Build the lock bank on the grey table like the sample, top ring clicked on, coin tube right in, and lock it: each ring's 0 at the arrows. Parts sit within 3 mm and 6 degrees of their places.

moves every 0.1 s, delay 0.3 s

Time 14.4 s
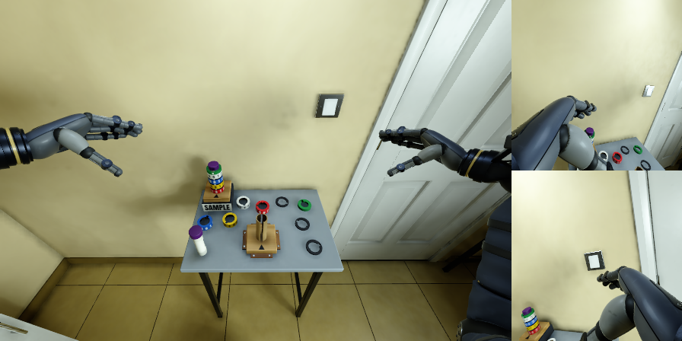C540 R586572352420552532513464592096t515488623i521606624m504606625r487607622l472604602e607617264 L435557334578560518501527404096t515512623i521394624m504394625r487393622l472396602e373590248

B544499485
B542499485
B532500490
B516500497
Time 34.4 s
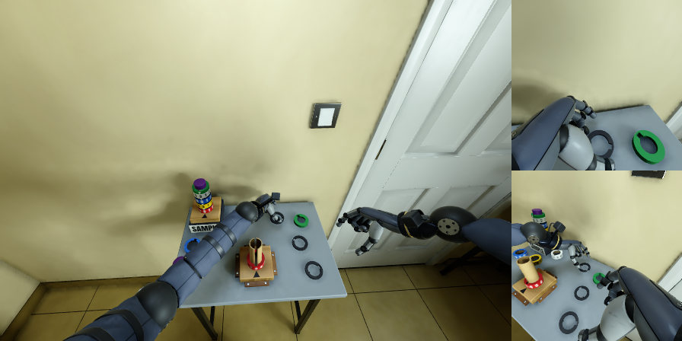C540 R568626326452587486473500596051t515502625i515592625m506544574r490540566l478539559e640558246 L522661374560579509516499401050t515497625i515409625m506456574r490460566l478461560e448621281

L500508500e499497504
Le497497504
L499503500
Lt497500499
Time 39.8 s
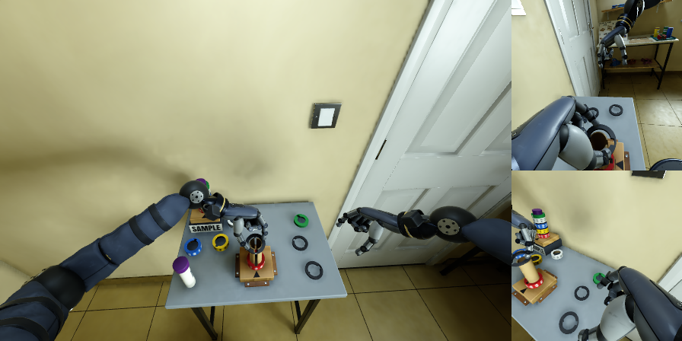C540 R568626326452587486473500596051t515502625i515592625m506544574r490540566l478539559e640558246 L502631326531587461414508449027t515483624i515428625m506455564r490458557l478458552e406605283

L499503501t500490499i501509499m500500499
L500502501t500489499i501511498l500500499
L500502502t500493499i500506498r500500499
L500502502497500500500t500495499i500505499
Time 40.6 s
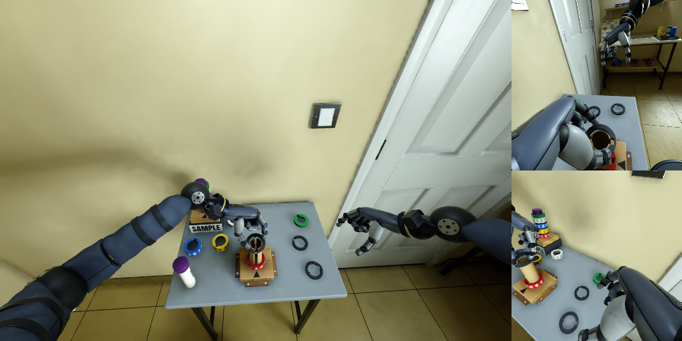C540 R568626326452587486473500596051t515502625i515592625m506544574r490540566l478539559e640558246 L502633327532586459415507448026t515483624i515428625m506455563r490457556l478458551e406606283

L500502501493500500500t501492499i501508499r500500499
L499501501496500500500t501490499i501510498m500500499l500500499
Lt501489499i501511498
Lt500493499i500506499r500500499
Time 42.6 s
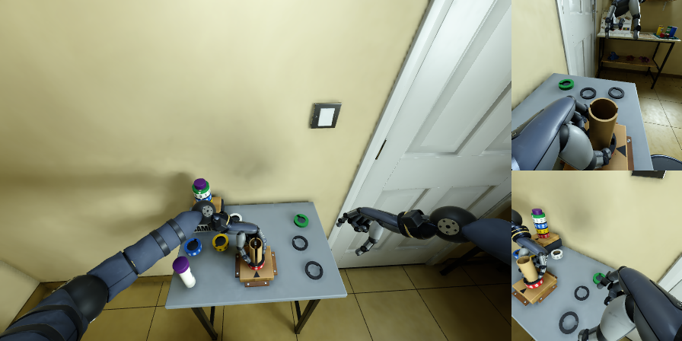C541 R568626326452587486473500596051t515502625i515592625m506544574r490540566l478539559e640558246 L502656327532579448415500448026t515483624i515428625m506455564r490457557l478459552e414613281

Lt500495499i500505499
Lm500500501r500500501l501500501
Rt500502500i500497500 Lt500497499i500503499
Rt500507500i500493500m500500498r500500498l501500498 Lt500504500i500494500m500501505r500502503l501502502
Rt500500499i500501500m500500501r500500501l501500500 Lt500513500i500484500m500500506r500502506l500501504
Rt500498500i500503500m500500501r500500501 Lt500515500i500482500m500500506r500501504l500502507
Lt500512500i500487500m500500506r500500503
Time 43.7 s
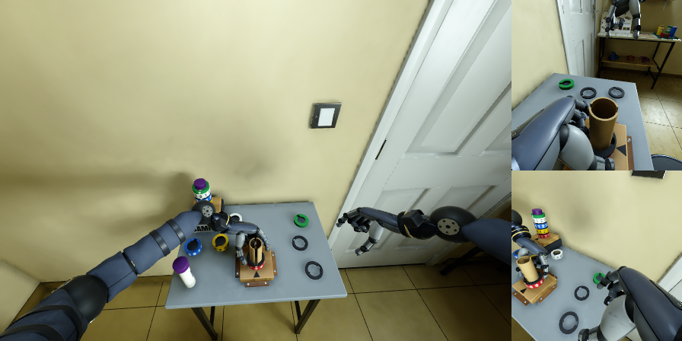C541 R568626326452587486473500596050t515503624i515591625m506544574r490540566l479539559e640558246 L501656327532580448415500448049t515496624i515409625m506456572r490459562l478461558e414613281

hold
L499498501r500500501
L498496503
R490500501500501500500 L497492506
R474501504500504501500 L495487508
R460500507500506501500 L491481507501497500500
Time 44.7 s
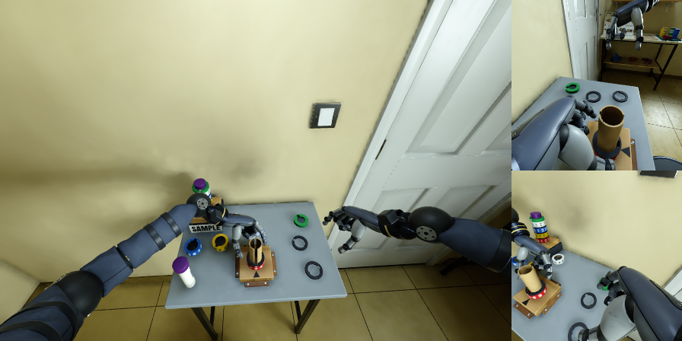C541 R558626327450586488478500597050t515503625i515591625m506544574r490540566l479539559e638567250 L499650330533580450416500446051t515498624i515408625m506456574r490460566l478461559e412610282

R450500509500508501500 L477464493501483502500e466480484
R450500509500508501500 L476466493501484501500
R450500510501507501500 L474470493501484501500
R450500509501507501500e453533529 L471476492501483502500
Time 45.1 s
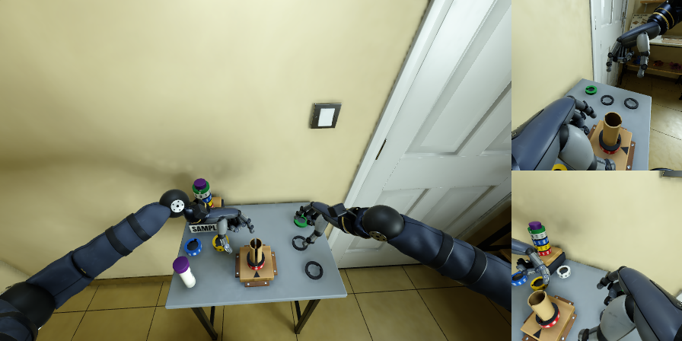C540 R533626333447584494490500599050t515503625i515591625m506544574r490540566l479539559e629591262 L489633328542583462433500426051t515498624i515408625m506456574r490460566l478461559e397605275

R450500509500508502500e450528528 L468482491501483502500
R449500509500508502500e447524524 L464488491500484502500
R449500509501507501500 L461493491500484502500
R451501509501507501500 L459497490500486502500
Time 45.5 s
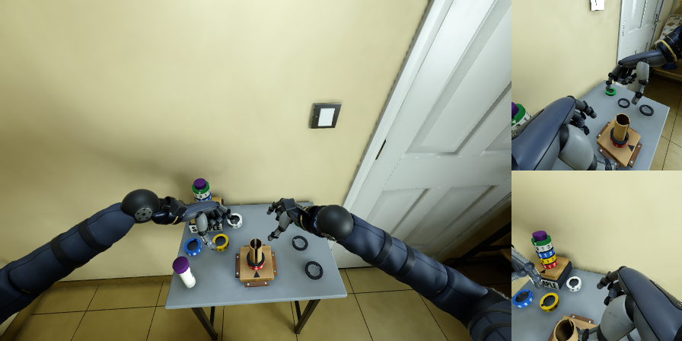C541 R510626337445583501502500600050t515503625i515591625m506544574r490540566l479539559e609609275 L477621325548585476455501411051t515498624i515408625m506456574r490460566l478461559e383596266

R452502508500507501500 L457499489500489502500
R456506507500507502500e453509510 L455499490501491501500
R463513507501508502500e462508503 L455500490500493501500
R472521505501508501500e470509496 L459500491500496501500
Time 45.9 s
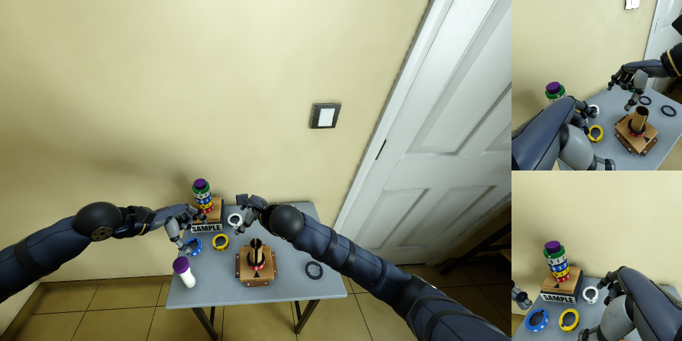C540 R488627341443582507513500599050t515503625i515591625m506544574r490540566l479539559e585618284 L459618322549586488477500403051t515498624i515408625m506456574r490460566l478461559e372587251

R480529503501507501500e478511489 L466499493500498500500
R487538502501507502500e486513484 L477500495
R494546500501508502500e492513481 L490500498
R499545499500507502500
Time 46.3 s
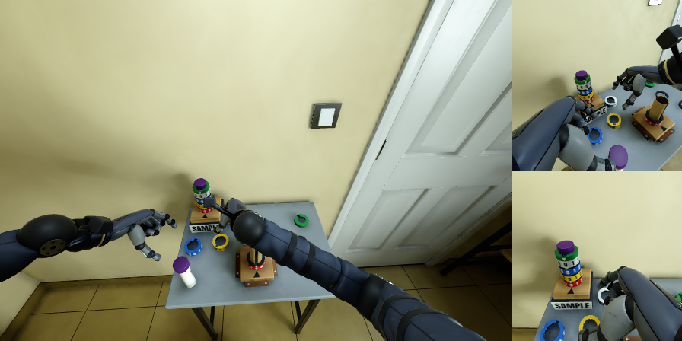C540 R472633344443581514524500597050t515503625i515591625m506544574r490540566l479539559e567622286 L440618318549587493486501401051t515498624i515408625m506456574r490460566l478461559e364568235

R501537499500505501500
R501525499501504501500
R500511499
R500502500500500500500
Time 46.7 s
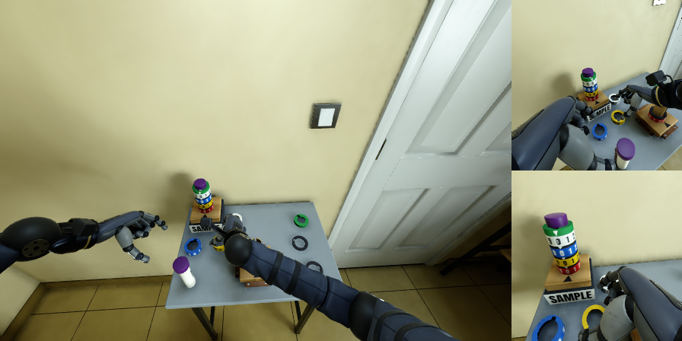C541 R470652345443579520534500594050t515503625i515591625m506544574r490540566l479539559e562627279 L436618317550587493486500401051t515498624i515408625m506456574r490460566l478461559e363562231

hold
hold
hold
R500509500
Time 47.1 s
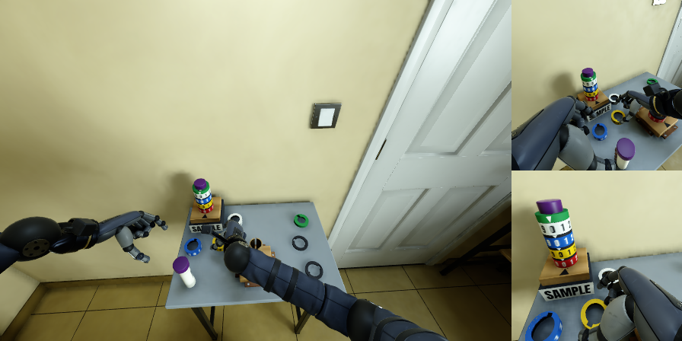C540 R470657345443579522536500593050t515503625i515591625m506544574r490540566l479539559e561629276 L436618317549587493486500401051t515498624i515408625m506456574r490460566l478461559e363562231

R500518500
R500519499e500502497
R501516499e500501498
R501512500e499501498
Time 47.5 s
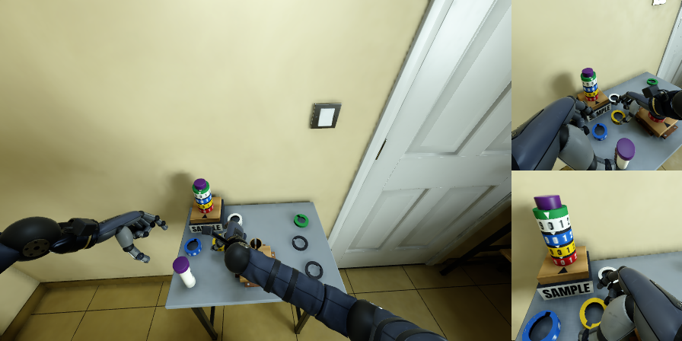C540 R470660345443579522536500593050t515503625i515591625m506544574r490540566l479539559e561629275 L436618317549587493486500401051t515498624i515408625m506456574r490460566l478461559e363562231

R500508500e499501499
hold
hold
hold
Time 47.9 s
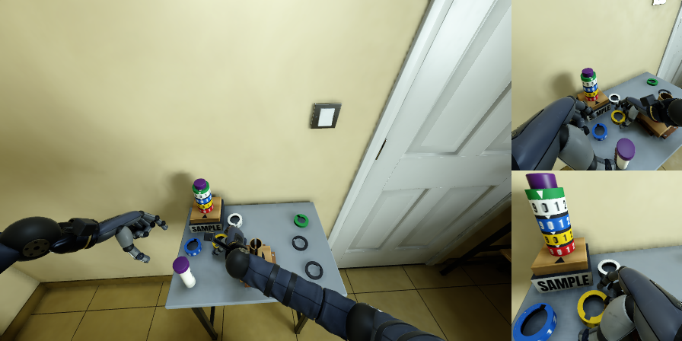C540 R470666345443579522536500593050t515503625i515591625m506544574r490540566l479539559e561630274 L436618317549587493486500401051t515498624i515408625m506456574r490460566l478461559e363562231

Rt500507500i500492500
Rt500511500i500488500
Rt500511500i500489500
Rt500510500i500488500
Rt500500499i500498500
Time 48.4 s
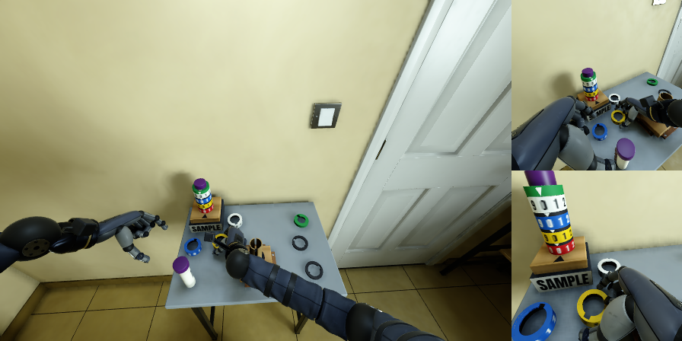C540 R470667345443579522536500593044t515506625i515586626m506544574r490540566l479539559e561630274 L436618317549587493486500401051t515498624i515408625m506456574r490460566l478461559e363562231

Rt500504499i501494499m500500498r500500498l500500499
Rt500510499i501490498m500500497r500500497l500500497
Rt501511500i501490499m500500497r500500497
R500497500t501514499i501488499m500500497r500500497l501500498
R500491499m500500497r500500497l501501498
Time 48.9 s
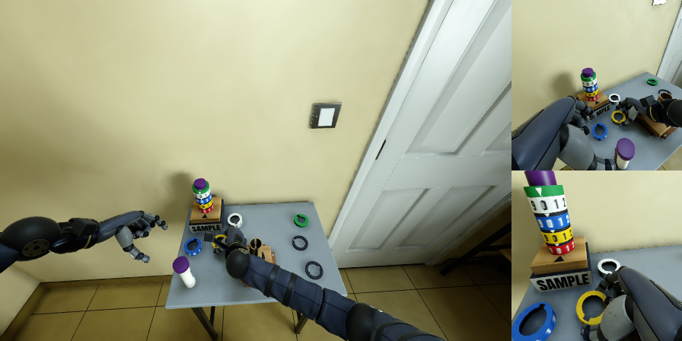C540 R470667345443579522536500593037t515510624i515580626m506544574r490540566l479539559e561630274 L436618317549587493486500401051t515498624i515408625m506456574r490460566l478461559e363562231

R500481500500498500500m500500497r500500497l500501498
R501468501501494499500m500500497r500500497l500500498
R501457501502491499500t501512499m500500497r500501497l500500498e513489518
R501451501502489499500e515485522
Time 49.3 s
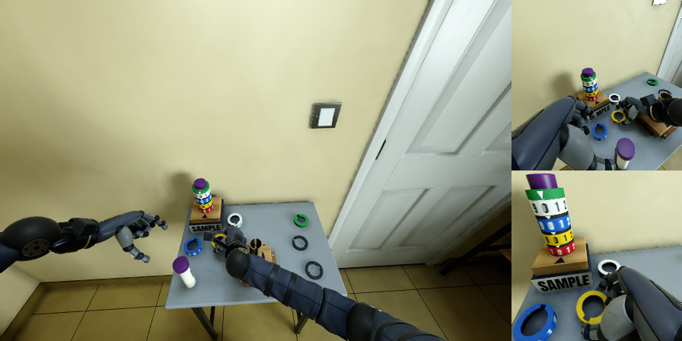C541 R470666344443579522536500593035t515512624i515579625m506544570r490540562l479540556e561630274 L436618317549587493486500401051t515498624i515408625m506456574r490460566l478461559e363562231

R503452499502488499500m500500497r500501498l500501498e516484521
R508457496502488499500e520485518
R515464492502488499500e527486512
R522472488502488500500m500501498r499501499l500501499e534487506
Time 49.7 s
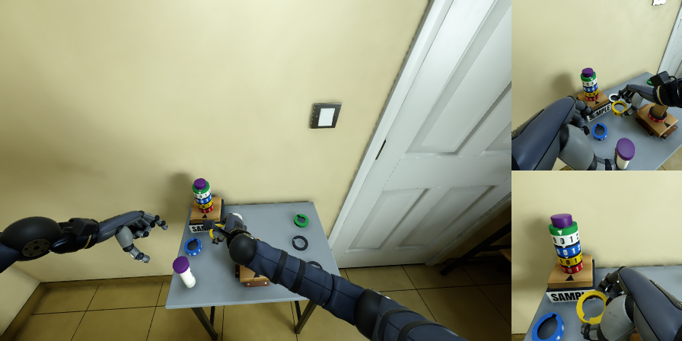C541 R470647345441579517524497597035t515512624i515579625m506544566r490541558l479540553e566625281 L436618317549587493486500401051t515498624i515408625m506456574r490460566l478461559e363562231

R530481483502488500500e542488498
R537490479502488500500e550487490
R541496476502487500500r500501499e556484483
R543499475502487500500e558479478
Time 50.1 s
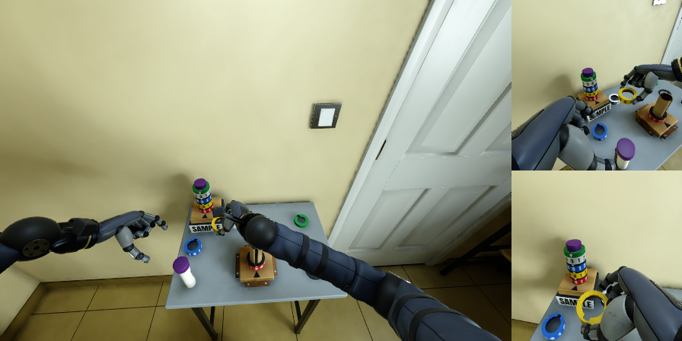C541 R475632342440580510508494599035t515512624i515579625m506544564r490541557l478541552e577619286 L436618317550587493486500401051t515498624i515408625m506456574r490460566l478461559e363562231

R539502477502489500500e552477477
R530505483502491501500
R518505489501494501500
R507502496
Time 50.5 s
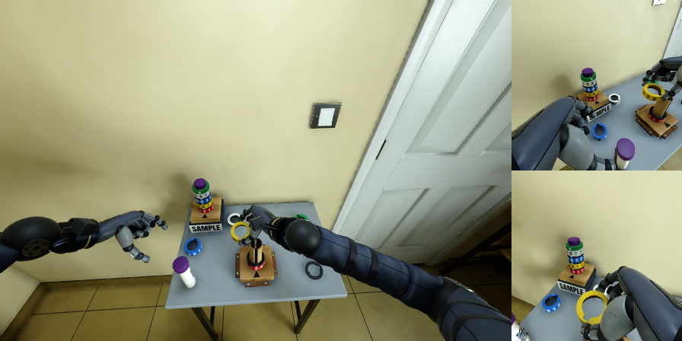C541 R494628330440580500487490599035t515512624i515579625m506545562r490542556l478542551e601612280 L436618317550587493486500401051t515498624i515408625m506456574r490460566l478461559e363562231

hold
hold
hold
R500501502
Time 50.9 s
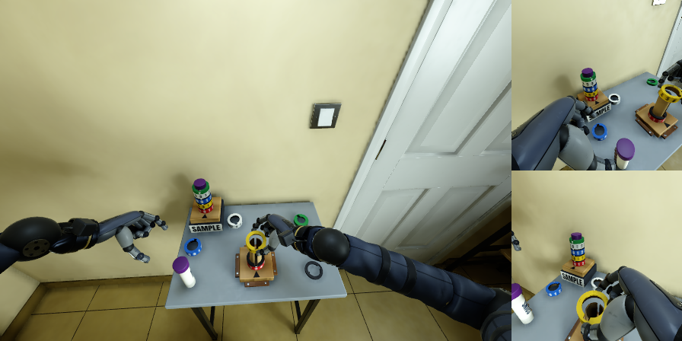C540 R503630325439579497478487597035t515512624i515579625m506545562r490543556l478542551e612606274 L436618317549587493486500401051t515498624i515408625m506456574r490460566l478461559e363562231

R499502505500499499500
R499505504
R500510501
R500512499
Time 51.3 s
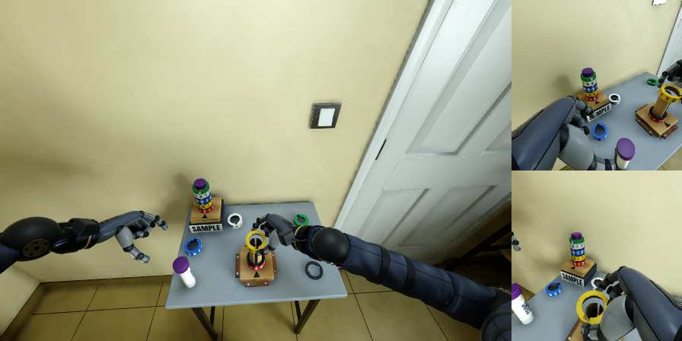C540 R503630326439579497478488597035t515512624i515579625m506545562r490543556l478542551e612606274 L436618317549587493486500401051t515498624i515408625m506456574r490460566l478461559e363562231

R500511500
R500509500
R500506500
R500503501
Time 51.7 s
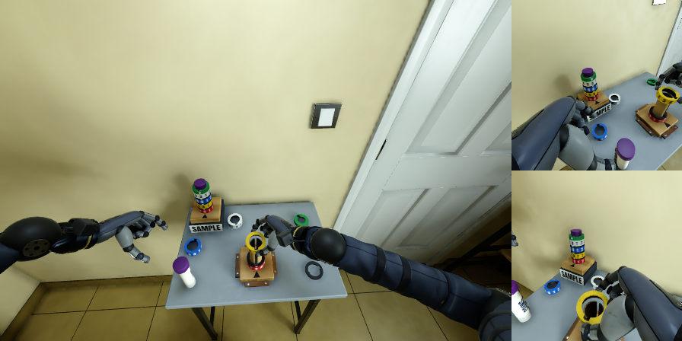C541 R502633326440580496477488597035t515512624i515579625m506545562r490543556l478542551e612607273 L436618317549587493486500401051t515498624i515408625m506456574r490460566l478461559e363562231

R500502502
R500501502498501500500
R500501501496501500500
R500502501495500500500
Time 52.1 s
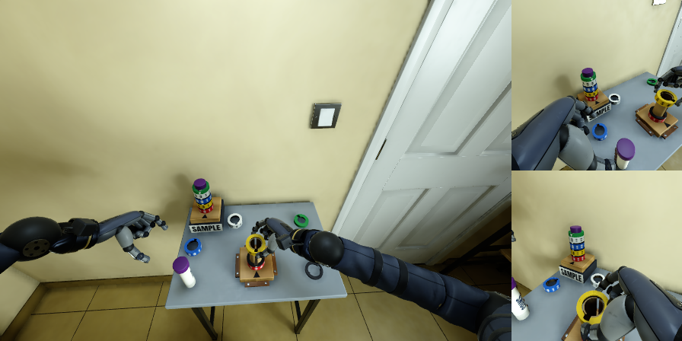C541 R502636327440580496477488597035t515512624i515579625m506545562r490543556l478542551e611608273 L436618317549587493486500401051t515498624i515408625m506456574r490460566l478461559e363562231

R500502501494499500500
R500502501494500499500
R500502500495500499500
R500501500
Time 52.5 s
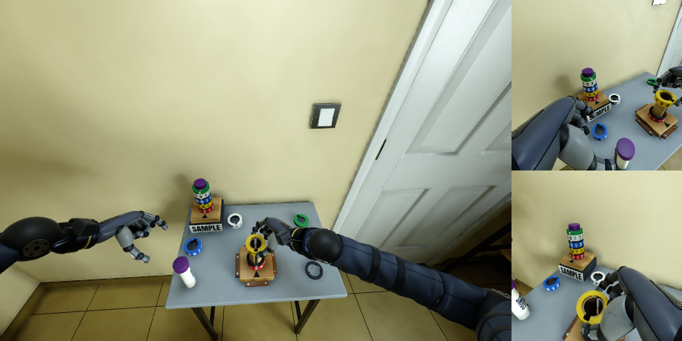C540 R502637327440579493478492597035t515512624i515579625m506545562r490543556l478542551e611607274 L436618317549587493486500401051t515498624i515408625m506456574r490460566l478461559e363562231

hold
hold
hold
R500505500500501500500
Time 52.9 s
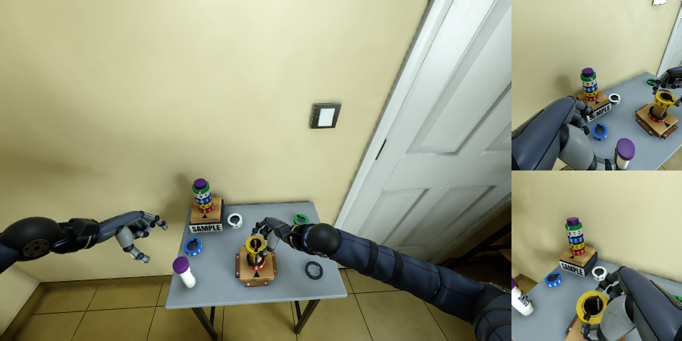C541 R502638327440579487478500597035t515512624i515579625m506545562r490543556l478542551e610606276 L436618317549587493486500401051t515498624i515408625m506456574r490460566l478461559e363562231

R500512499500501499500
R500520499
R500525500
R501527500e498506495
R501525500
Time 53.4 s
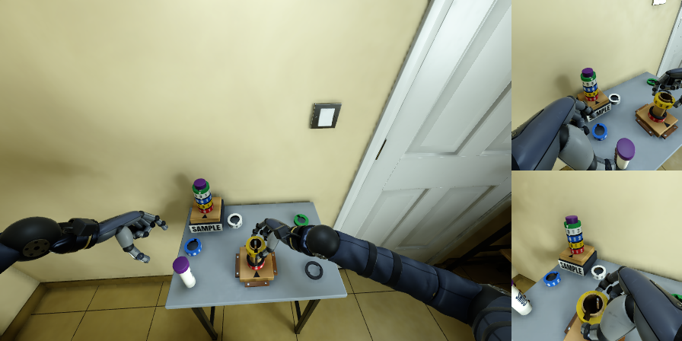C540 R502640327441580487478500598035t515512624i515579625m506545562r490543556l478542551e610607275 L436618317549587493486500401051t515498624i515408625m506456574r490460566l478461559e363562231

R500517500
R500508499
R500503500
hold
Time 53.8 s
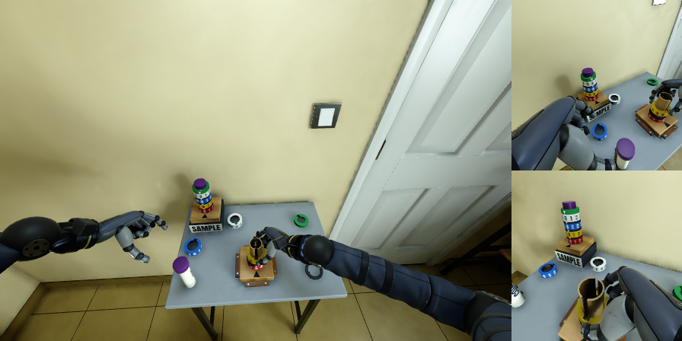C540 R503650327441580487478500598035t515512624i515579625m506545562r490543556l478542551e609610273 L436618317549587493486500401051t515498624i515408625m506456574r490460566l478461559e363562231

hold
Rt500509499i501491499
Rt500503500i500497500
Rt500499500i500501500
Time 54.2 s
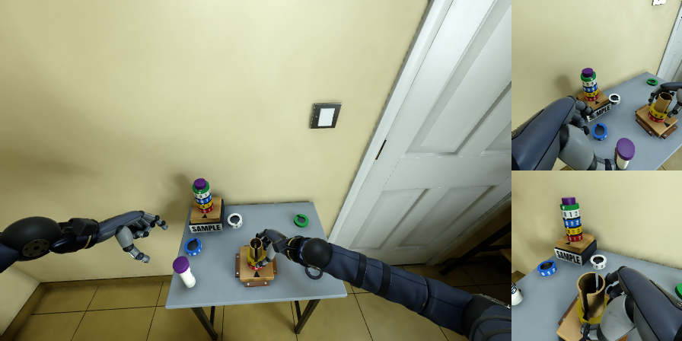C540 R502654327441580487478500598035t516512624i515579625m506545562r490543556l478542551e608611272 L436618317549587493486500401051t515498624i515408625m506456574r490460566l478461559e363562231

Rt500498500i500502500
Rt500497500i500503500
R500500500t500496500i500504500
Rt500492500i500510500m500499505r500500503l501498503
Rt500495500i500508500m500499506r500499504l500499503
Rt499497500m500500507r500498507l500498505
Rm500500506r500500504l500499503
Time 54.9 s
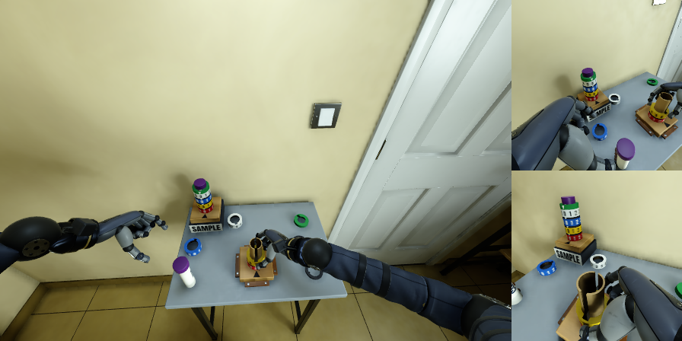C541 R503654327441580487478500598042t516508624i515583625m506545562r490543556l478542551e608611272 L436618317549587493486500401051t515498624i515408625m506456574r490460566l478461559e363562231

Rm500500505r500500503
Rr500500502l501500502
R501499500m500500502r500500502
R503497500r500500502
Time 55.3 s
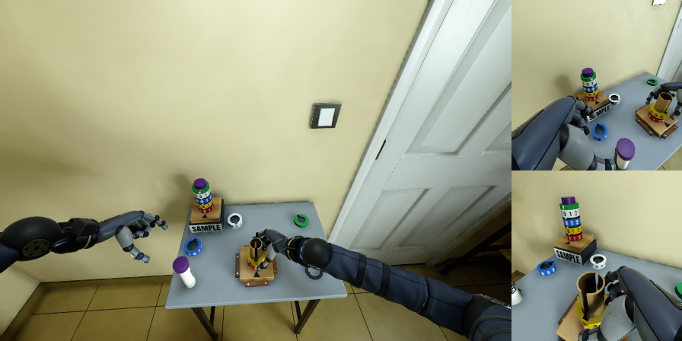C540 R502654327441580487478500598050t515502624i515591625m506544571r490541562l478540556e608611272 L436618317549587493486500401051t515498624i515408625m506456574r490460566l478461559e363562231

R505494501l500500502
R508489502r500499501
R511487502500501500500r500499501
R515491504500506500500
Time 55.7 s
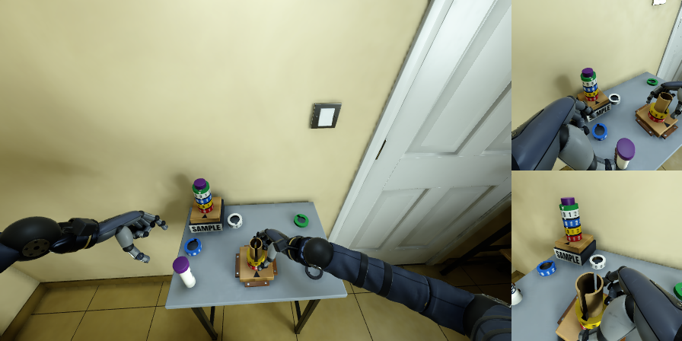C540 R503653327441580487478500598050t515502624i515591625m506544574r490541565l479540558e609611272 L436618317549587493486500401051t515498624i515408625m506456574r490460566l478461559e363562231

R518497507500512500500
R521501508500516500500
R522502508500517500500
R523503509500517500500
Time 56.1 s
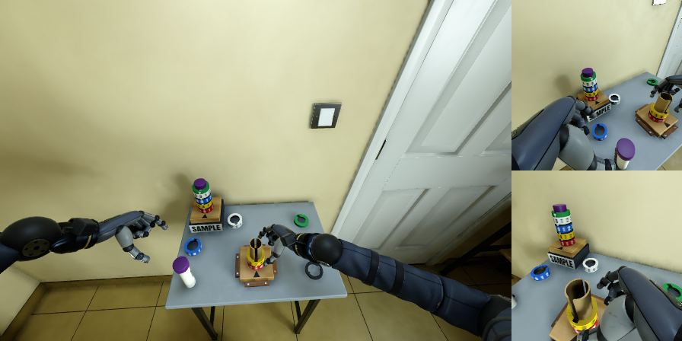C541 R509649329440580491485500599050t515502624i515591625m506544574r490540566l478540559e612608271 L436618317549587493486500401051t515498624i515408625m506456574r490460566l478461559e363562231

R523504509500518501500e501507484
R522506509500518500500
R522507509500518500500
R522507508501518500500
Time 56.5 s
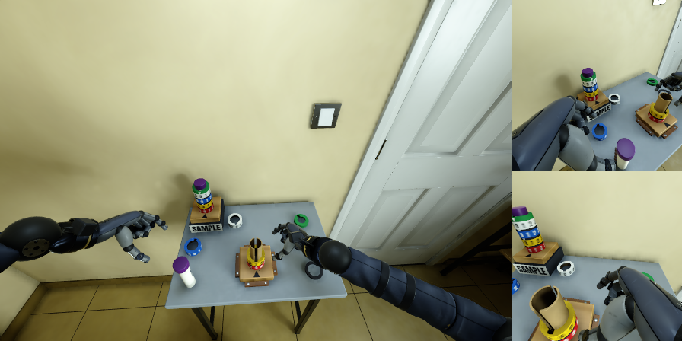C540 R519650334440579507511500599050t515502624i515591625m506544574r490540566l479540559e614611263 L436618317549587493486500401051t515498624i515408625m506456574r490460566l478461559e363562231

R522508508501518500500
R521508509500518500500
R521509509500518500500
R521508509500518500500e490509494
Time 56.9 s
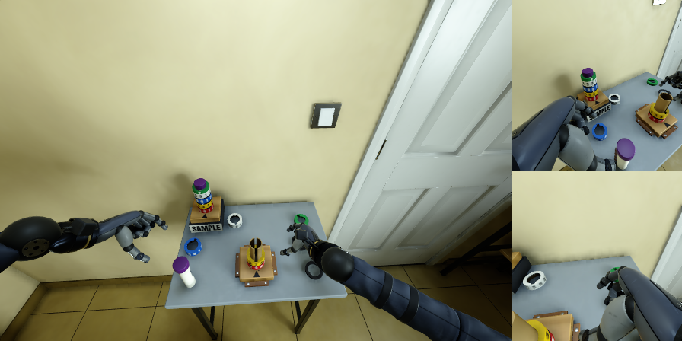C541 R528652338443579521535500594050t515502624i515591625m506544574r490540566l479540559e613615256 L436618317549587493486500401051t515498624i515408625m506456574r490460566l478461559e363562231

R521508509500517500500
R517507507500515500500
R513505505500512499500
R507502503500506499500
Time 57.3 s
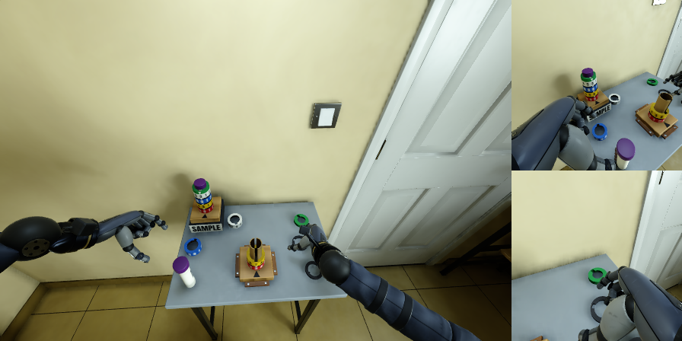C540 R539656343452579538562500579050t515502624i515591625m506544574r490540566l479540559e609620252 L436618317549587493486500401051t515498624i515408625m506456574r490460566l478461559e363562231

hold
hold
R500510501
R499519501
